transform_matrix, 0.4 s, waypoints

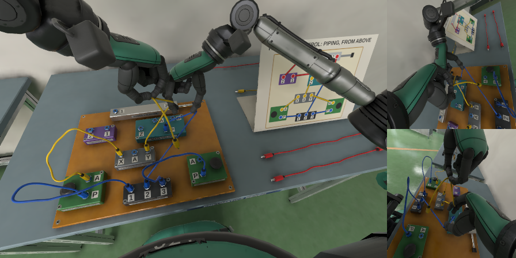R 402 -53 1008, -28 11 -95, 26 96 3, 29, tips 15 24 124, 24 69 126, 6 68 126, -10 40 66, -22 39 59. L 376 18 1077, -1 0 -100, -58 81 1, 0, tips 16 -41 106, 19 -54 110, 7 -45 63, -10 -43 56, -22 -42 51. Base. Head -11 49. Camera 117 -13 1316, 57 -13 -81, -20 -98 2
right matrix: -0.924 0.262 -0.280 0.402 0.242 0.965 0.106 -0.053 0.298 0.030 -0.954 1.008; gripper: 0.029; thumb: 0.015 0.024 0.124; index: 0.024 0.069 0.126; middle: 0.006 0.068 0.126; ring: -0.010 0.040 0.066; little: -0.022 0.039 0.059
left matrix: -0.814 -0.582 -0.006 0.376 -0.582 0.814 0.003 0.018 0.004 0.006 -1.000 1.077; gripper: 0.000; thumb: 0.016 -0.041 0.106; index: 0.019 -0.054 0.110; middle: 0.007 -0.045 0.063; ring: -0.010 -0.043 0.056; little: -0.022 -0.042 0.051
base: 0.000 0.000 0.000
head: -0.199 0.852

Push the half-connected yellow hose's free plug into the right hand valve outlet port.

right matrix: -0.922 0.269 -0.278 0.408 0.252 0.963 0.095 -0.023 0.293 0.017 -0.956 1.008; gripper: 0.048; thumb: 0.012 0.003 0.124; index: 0.023 0.063 0.125; middle: 0.007 0.069 0.125; ring: -0.010 0.040 0.067; little: -0.021 0.040 0.058
left matrix: -0.815 -0.579 -0.004 0.367 -0.579 0.815 0.003 0.051 0.002 0.005 -1.000 1.082; thumb: 0.018 -0.046 0.103; index: 0.020 -0.045 0.104; middle: 0.007 -0.043 0.064; ring: -0.011 -0.043 0.056; little: -0.021 -0.042 0.051
base: 0.000 0.000 0.001
